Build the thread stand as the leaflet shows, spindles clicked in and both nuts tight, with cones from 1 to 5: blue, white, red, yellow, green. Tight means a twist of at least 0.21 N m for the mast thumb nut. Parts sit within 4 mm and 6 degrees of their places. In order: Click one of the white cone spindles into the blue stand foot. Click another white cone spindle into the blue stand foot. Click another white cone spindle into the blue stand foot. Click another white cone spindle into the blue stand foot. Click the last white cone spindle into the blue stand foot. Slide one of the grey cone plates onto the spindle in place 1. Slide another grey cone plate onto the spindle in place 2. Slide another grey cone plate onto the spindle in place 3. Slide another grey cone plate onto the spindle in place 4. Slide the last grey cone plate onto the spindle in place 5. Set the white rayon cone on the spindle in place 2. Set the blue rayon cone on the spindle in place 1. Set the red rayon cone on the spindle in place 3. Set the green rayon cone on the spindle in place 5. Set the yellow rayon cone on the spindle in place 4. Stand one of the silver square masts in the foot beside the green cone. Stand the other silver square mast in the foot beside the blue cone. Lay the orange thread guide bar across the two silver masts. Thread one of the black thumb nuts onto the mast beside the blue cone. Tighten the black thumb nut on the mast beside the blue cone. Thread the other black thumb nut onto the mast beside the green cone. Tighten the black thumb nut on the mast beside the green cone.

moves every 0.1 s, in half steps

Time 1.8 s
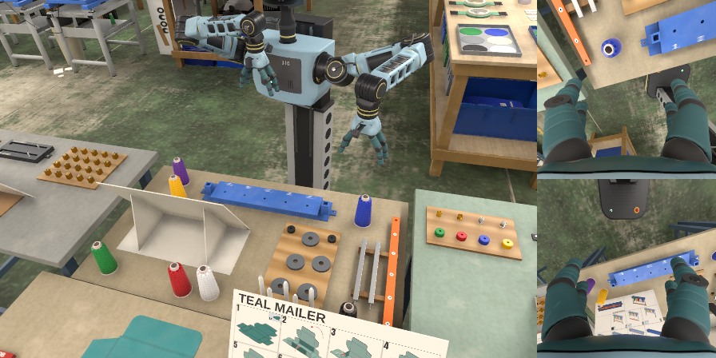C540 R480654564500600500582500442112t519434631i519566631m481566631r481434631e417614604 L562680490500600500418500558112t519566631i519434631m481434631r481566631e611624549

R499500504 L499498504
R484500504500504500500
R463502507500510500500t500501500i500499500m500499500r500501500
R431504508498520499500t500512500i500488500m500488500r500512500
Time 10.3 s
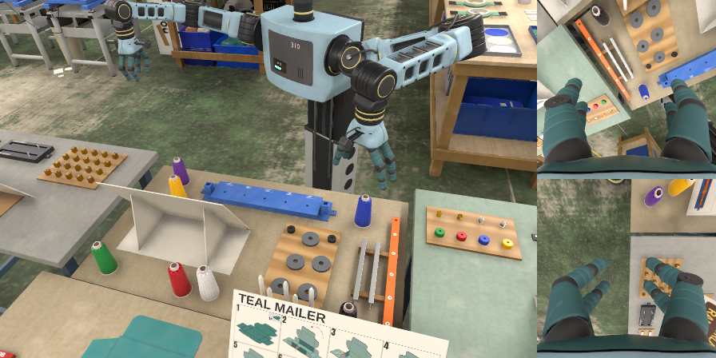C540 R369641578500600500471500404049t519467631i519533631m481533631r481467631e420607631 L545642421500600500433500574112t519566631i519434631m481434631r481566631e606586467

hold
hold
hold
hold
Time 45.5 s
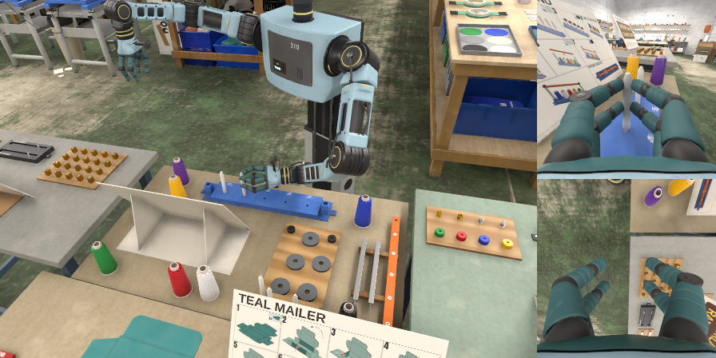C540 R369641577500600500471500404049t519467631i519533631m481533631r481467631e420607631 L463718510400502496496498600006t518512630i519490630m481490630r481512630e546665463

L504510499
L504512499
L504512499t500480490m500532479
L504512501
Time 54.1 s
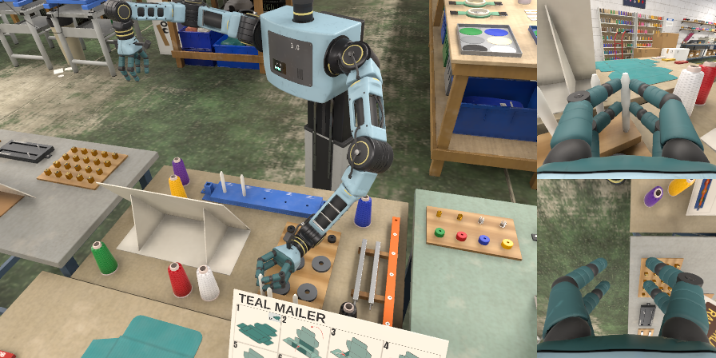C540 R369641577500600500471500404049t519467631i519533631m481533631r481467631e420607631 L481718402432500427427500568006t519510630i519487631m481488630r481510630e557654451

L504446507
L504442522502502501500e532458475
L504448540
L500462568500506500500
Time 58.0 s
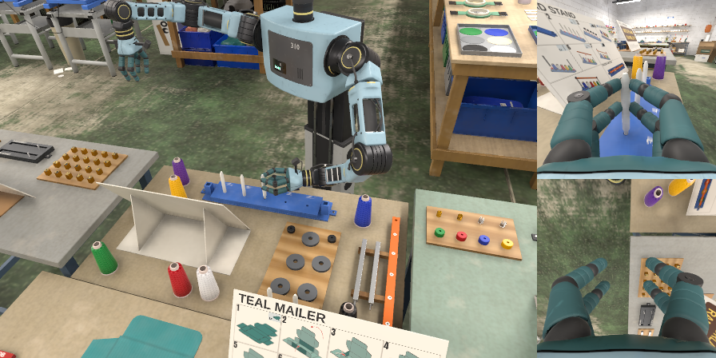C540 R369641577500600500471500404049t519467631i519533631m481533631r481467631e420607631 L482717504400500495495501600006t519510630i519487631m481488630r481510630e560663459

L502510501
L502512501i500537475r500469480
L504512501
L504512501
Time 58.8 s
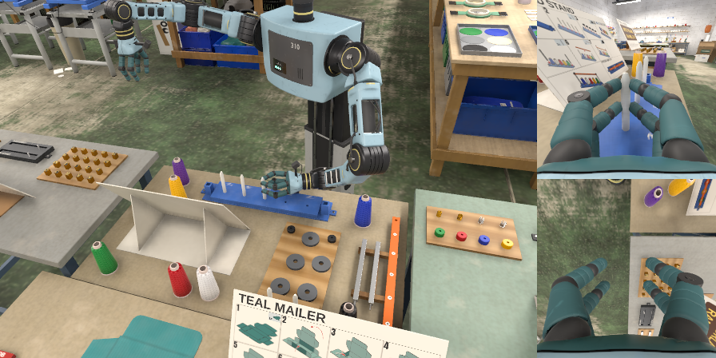C540 R369640578500600500471500404049t519467631i519533631m481533631r481467631e420607631 L481721505400499495495501600006t519510630i519488631m481488630r481510630e559665461

L502498499
hold
hold
L504500501
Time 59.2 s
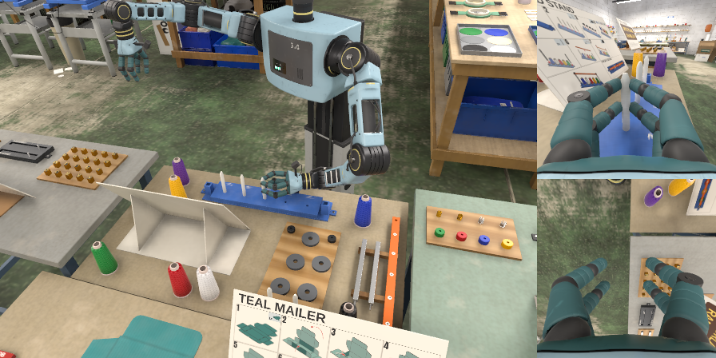C540 R369641577500600500471500404049t519467631i519533631m481533631r481467631e420607631 L481721504400500495495501600006t519510630i519487631m481488630r481510630e559665461

hold
hold
L502502501
L502508501
L504512501
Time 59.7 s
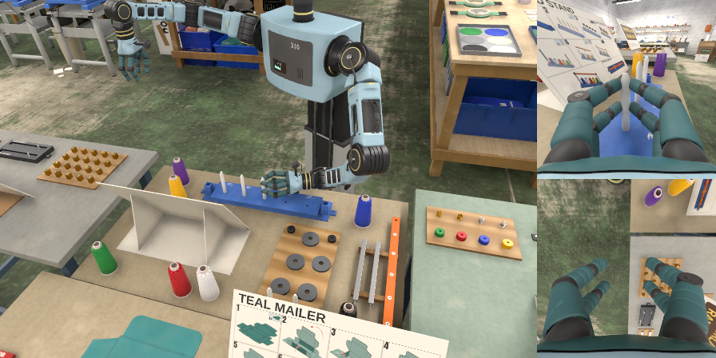C540 R369641577500600500471500404049t519467631i519533631m481533631r481467631e420607631 L481721505400500495495501600006t519510630i519487631m481488630r481510630e559665461

L504516501
L504520499
L500500500500500500500i500536477r500468479
L502498501501500498500
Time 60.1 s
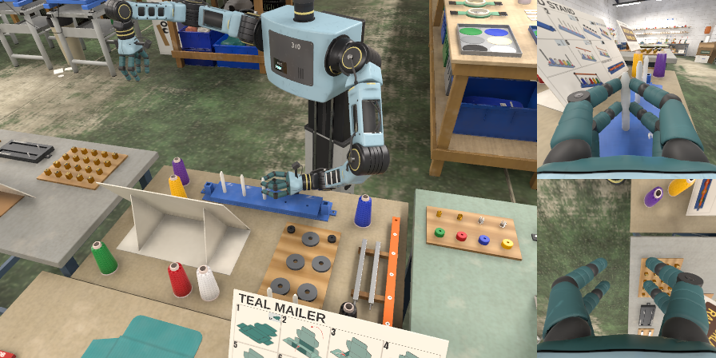C540 R370640578500600500471500404049t519467631i519533631m481533631r481467631e420607631 L481721504400498495495501600006t519510630i519487631m481488630r481510630e559665462

hold
hold
hold
hold
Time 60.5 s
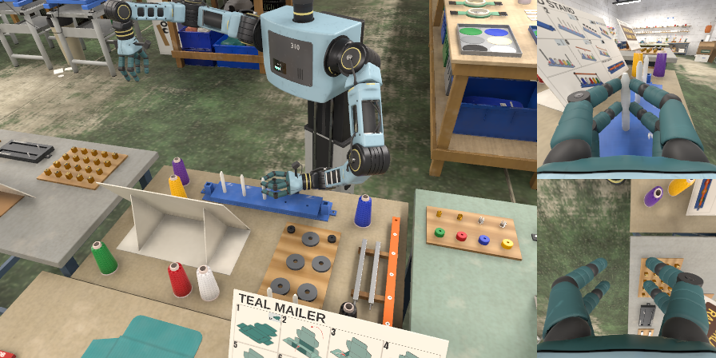C540 R369641577500600500471500404049t519467631i519533631m481533631r481467631e420607631 L481721504400499495495501600006t519510630i519487631m481488630r481510630e559665461

L502500501501500498500t500479488i500533480m500531481r500471481
Lt500490496i500516493m500515493r500486493
Lt500501500i500499500m500499500r500501500
L504500501t500503500i500497500m500497500r500503500
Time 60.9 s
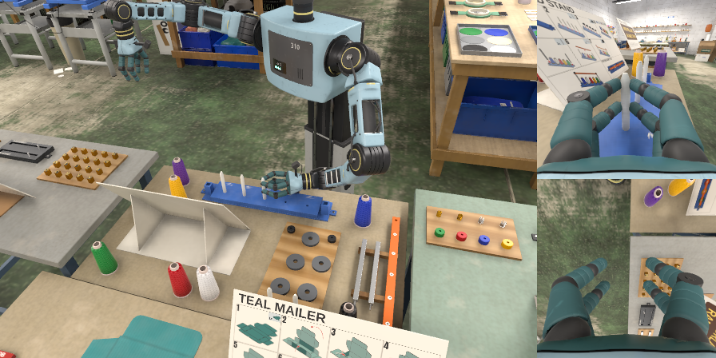C540 R369640577500600500471500404049t519467631i519533631m481533631r481467631e420607631 L481721504400500495495501600008t519510630i519486631m481487631r481511630e560665461

L514500502t500504500i500496500m500496500r500504500
L527496499502500501500t500510500i500492500m500491500r500509500
L541488493501498502500t500510501i500492500
L549480480503492503500t500506501i500496500m500496500
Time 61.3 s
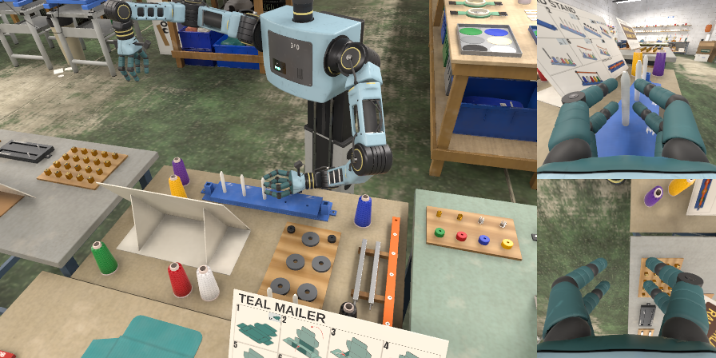C540 R369641577500600500471500404049t519467631i519533631m481533631r481467631e420607631 L485720504400500495495500600024t519519631i519479631m481479631r481518630e562664460

L544472454501484502500
L532466428501476502500i500501500m500501500r500501501
L516466401499470502500
L508468386499468502500
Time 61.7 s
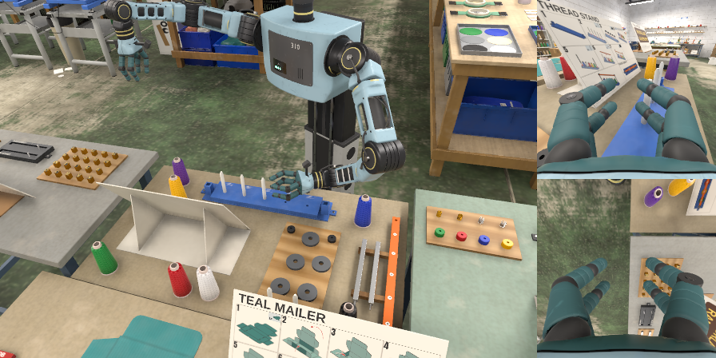C540 R369640577500600500471500404049t519467631i519533631m481533631r481467631e420607631 L491715493401500483483500599026t519521631i519478631m481479631r481521631e569659457

L502476376500466500500
L501482374500468500500
L501488374500470500500
L503494372499472502500
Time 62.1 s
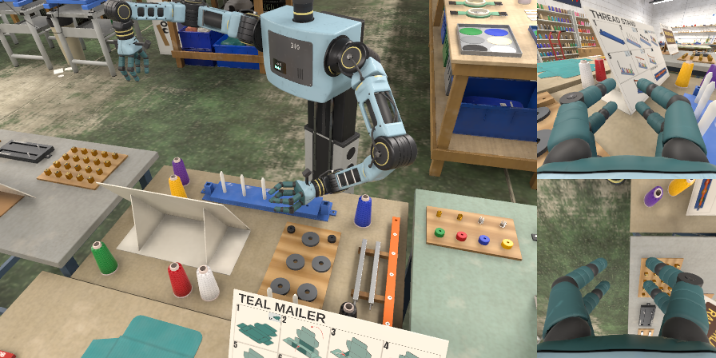C540 R369641577500600500471500404049t519467631i519533631m481533631r481467631e420607631 L491712471406500465465500594026t519521631i519479631m481479631r481521631e574653453

L503500372499472502500
L508506372500474500500
L512510373500476500500
L517512374500478500500
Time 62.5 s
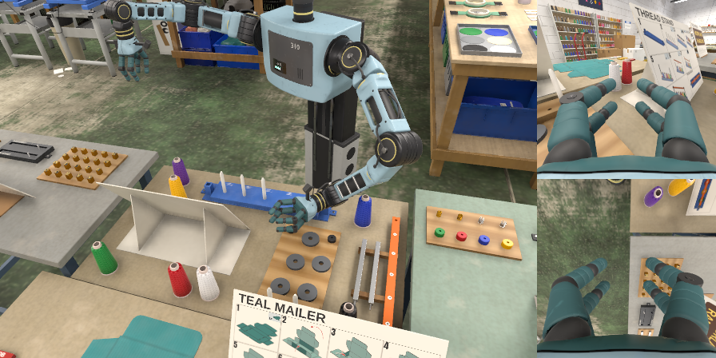C540 R369641577500600500471500404049t519467631i519533631m481533631r481467631e420607631 L492712449412499452452500588026t519521631i519479631m481479631r481521631e575650451

L524514374500478500500e494486490
L530516375500478500500
L537518377501478498500
L544518381501478498500
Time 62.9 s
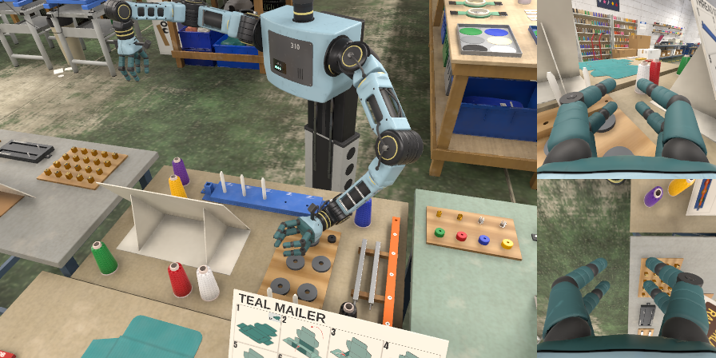C540 R369640577500600500471500404049t519467631i519533631m481533631r481467631e420607631 L496715427419499441441500581026t519521631i519479631m481479631r481521631e575648450

L554516384502478499500
L559514388502478501500
L561512396502478499500
L557512405501480498500
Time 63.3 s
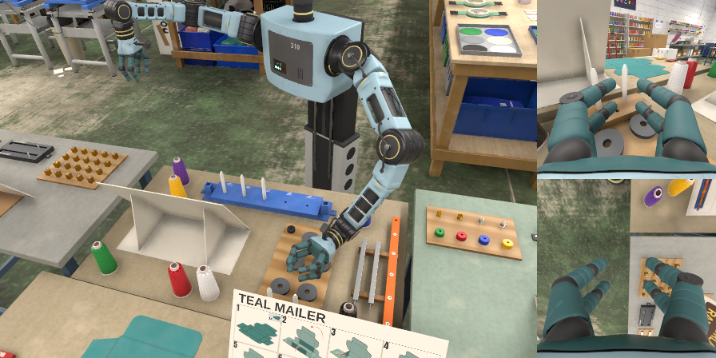C540 R369640577500600500471500404049t519467631i519533631m481533631r481467631e420607631 L506718407427500432432499573026t519521631i519479631m481479631r481521631e576647450

L539512424501484498500
L520512441500490500500
L501512459
L493510473
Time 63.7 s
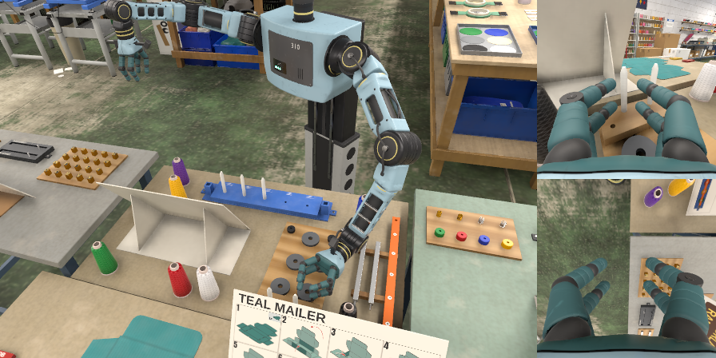C540 R369640577500600500471500404049t519467631i519533631m481533631r481467631e420607631 L510719395431499427427500569026t519521631i519479631m481479631r481521631e574649451

L491506487
hold
hold
hold
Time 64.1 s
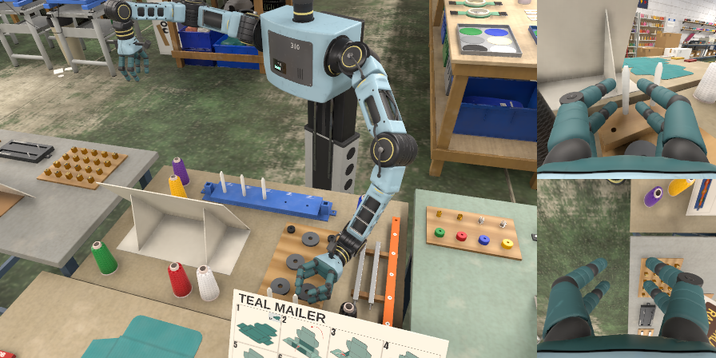C540 R369640577500600500471500404049t519467631i519533631m481533631r481467631e420607631 L509720393432500427427500568026t519521631i519479631m481479631r481521631e572650451

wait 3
L501500502
hold
hold
L493500494500498500500
L484498483
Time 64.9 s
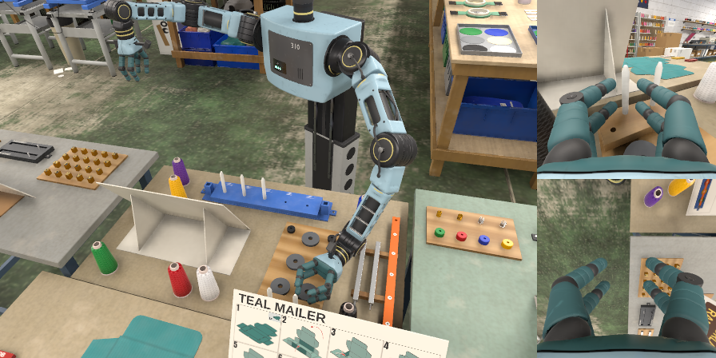C540 R369640577500600500471500404049t519467631i519533631m481533631r481467631e420607631 L509721393432500426426500568026t519521631i519479631m481479631r481521631e572651451

L474498472
L472498467
L476498473
L482500481501498498500t500494500i500505500m500504500r500494500
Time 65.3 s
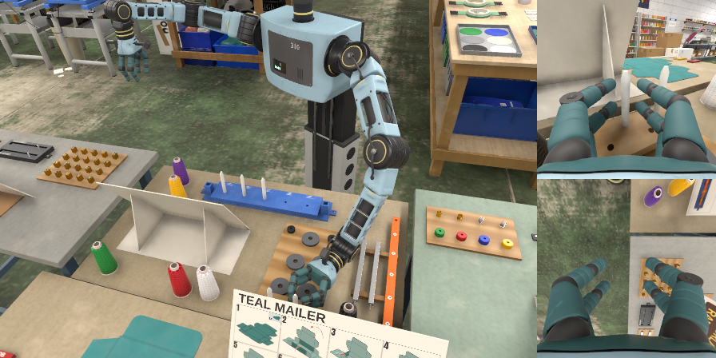C540 R369641577500600500471500404049t519467631i519533631m481533631r481467631e420607631 L504720388432500426426500568026t519521631i519479631m481479631r481521631e568652451

L491500489
Lt500494500i500505500m500504500r500494500
L502498499500500500500t500494500i500505500m500504500r500494500
Lt500494500i500505500m500504500r500494500
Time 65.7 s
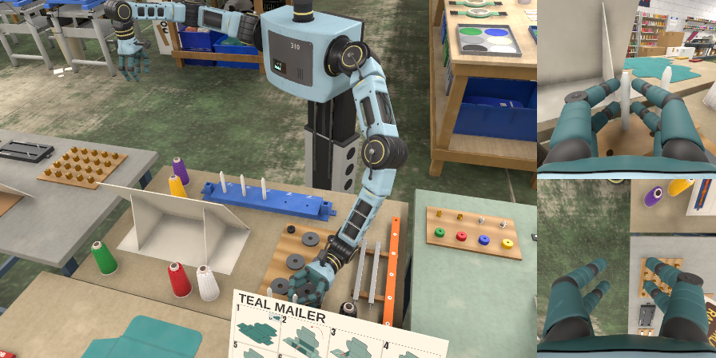C540 R369640577500600500471500404049t519467631i519533631m481533631r481467631e420607631 L503721387433500426426500567012t519513632i519485631m481484631r481514631e567653451

Lt500494500i500505500m500504500r500494500
L501500502t500499500i500501500m500504501r500494500
Lt500494498i500509497m500507498r500492497
Lt500485492i500523489m500521490r500479489
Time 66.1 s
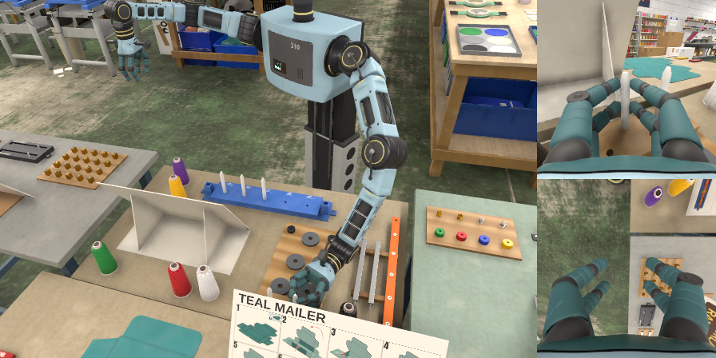C540 R369640577500600500471500404049t519467631i519533631m481533631r481467631e420607631 L503721387433500426426500567009t519511632i519486632m481485632r481510632e567653451

Lt500477487i500534479m500533480r500468479
Lt500475485i500537476m500535477r500466476
Lt500477486
L502498501i500536476
L502488501
L502474501
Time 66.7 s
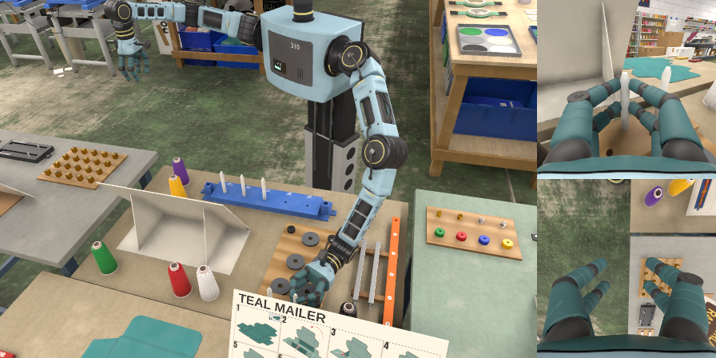C540 R369641577500600500471500404049t519467631i519533631m481533631r481467631e420607631 L503720387433500426426500567006t519509630i519487631m481487631r481509631e567652451

L504456501e522462479
L502444507500502500500
L497442518500508500500
L489448532499516502500
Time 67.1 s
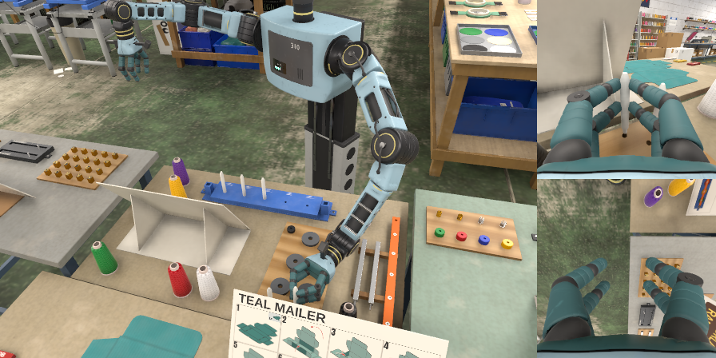C540 R369640577500600500471500404049t519467631i519533631m481533631r481467631e420607631 L503712388432501427427500568006t519509630i519487631m481487631r481509631e572645447

L475462553499526502500
L461478574498536501500
L454492593498542499500
L453500605498546499500
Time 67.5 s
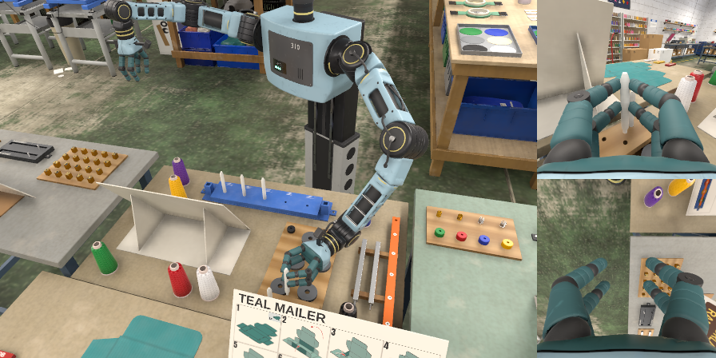C540 R369640577500600500471500404049t519467631i519533631m481533631r481467631e420607631 L497707399420501440440500580006t519509630i519487631m481487631r481509631e576641447

L457502613500548500500
L461504620499550502500
L469504624499550502500
L474504626499550502500e490500497
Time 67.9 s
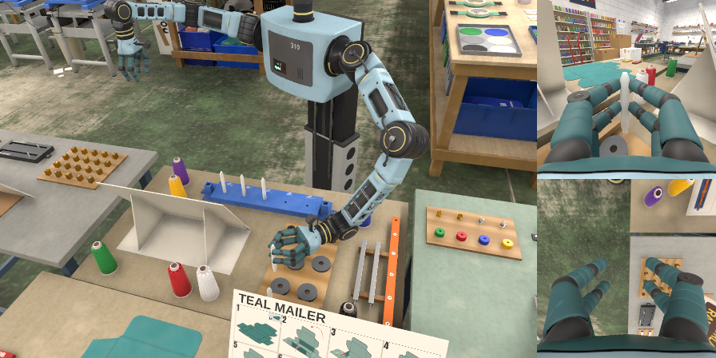C540 R369640577500600500471500404049t519467631i519533631m481533631r481467631e420607631 L489708420407500464464500593006t519509630i519487631m481487631r481509631e576640447

L481504625500550500500e489496495
L486504627500550500500
L493504625500550500500
L500504624500550500500
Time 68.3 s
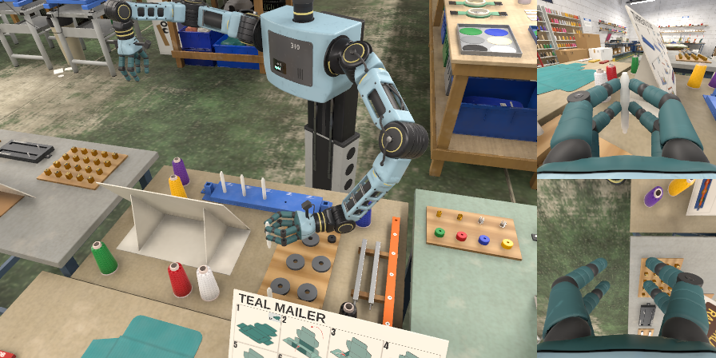C540 R369641577500600500471500404049t519467631i519533631m481533631r481467631e420607631 L486708441400500491491500600006t519509630i519487631m481487631r481509631e575640446

L505504621500550500500t500478487m500535476
L511504619500550500500
L517504614500550500500e494506500
L522504612500550500500e492504500
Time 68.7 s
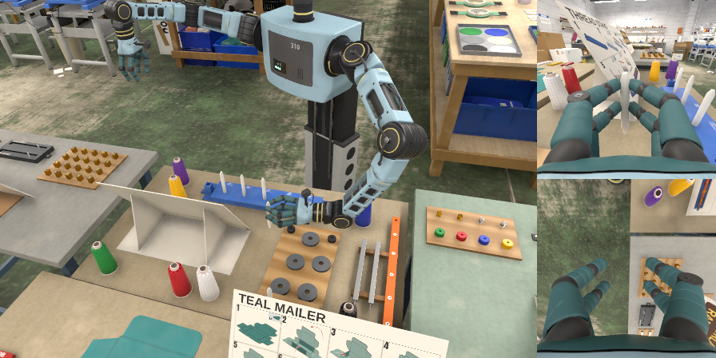C540 R369640577500600500471500404049t519467631i519533631m481533631r481467631e420607631 L487709462402500519519500598006t519509630i519487631m481487631r481509631e574640446

L529504609500548500500
L533504606500548500500
L539502602500550500500
L542502596500550500500
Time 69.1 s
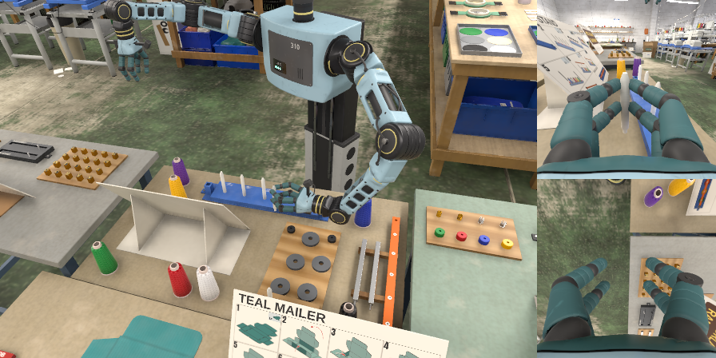C540 R369640577500600500471500404049t519467631i519533631m481533631r481467631e420607631 L492709481411500545545500589006t519509630i519487631m481487631r481509631e573640446

L543506586500546500500
L538510574500540500500
L529518553500530500500
L520524534500520500500
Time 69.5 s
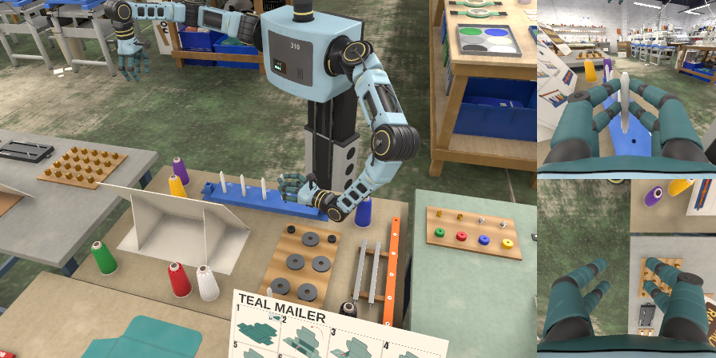C540 R369640577500600500471500404049t519467631i519533631m481533631r481467631e420607631 L499711495424500565565500576006t519509630i519487631m481487631r481509631e570641445

L512528518
L507524506t500478488
L503516503
hold
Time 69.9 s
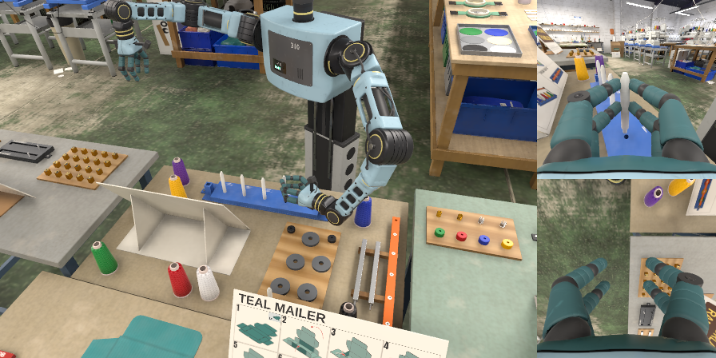C540 R369641577500600500471500404049t519467631i519533631m481533631r481467631e420607631 L500715497426500568568500574006t519509630i519487631m481487631r481509631e567644446

hold
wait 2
L502502501
L504504501501500498500
L504506501499500498500
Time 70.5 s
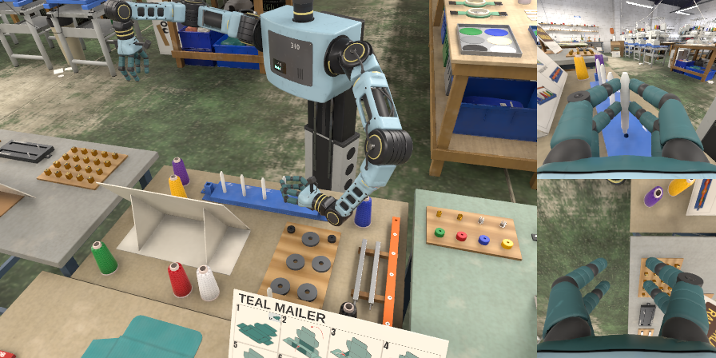C540 R369641577500600500471500404049t519467631i519533631m481533631r481467631e420607631 L500716497426500568568500574006t519509630i519487631m481487631r481509631e567645446

L506506502
L504508501
L504510501
L502512501
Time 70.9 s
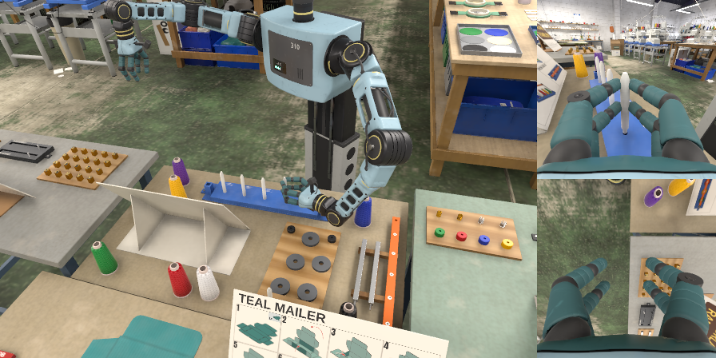C540 R369640577500600500471500404049t519467631i519533631m481533631r481467631e420607631 L501717497427501568568500573006t519509630i519487631m481487631r481509631e566645447

L502512501
L502512501
L502500501
hold
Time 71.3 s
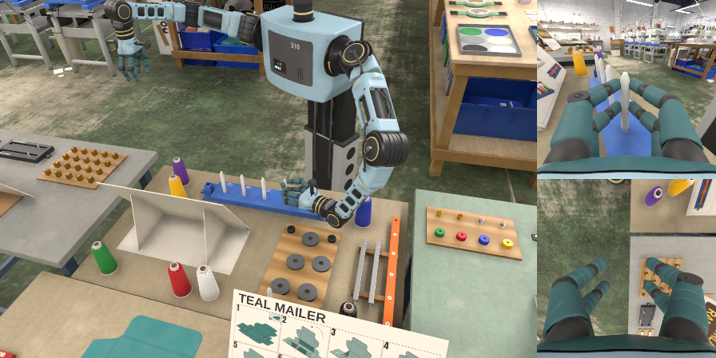C540 R369641577500600500471500404049t519467631i519533631m481533631r481467631e420607631 L501719497427501568568500573006t519509630i519487631m481487631r481509631e566647447

Lt500479489
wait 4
L504498499
hold
hold
